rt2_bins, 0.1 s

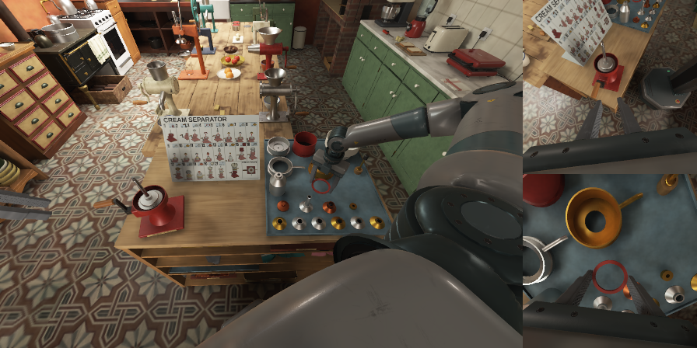R 418 -536 899, 0 0 -100, -94 -34 0, 81. L 649 314 1132, 4 -50 -87, -100 -8 0, 36. Base. Head -32 50. Camera 120 -42 1599, 54 -33 -77, -53 -85 0

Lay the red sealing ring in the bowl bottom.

0 133 142 139 128 128 129 113 128 128 128 128 128 128 184 128 128 128 128 128
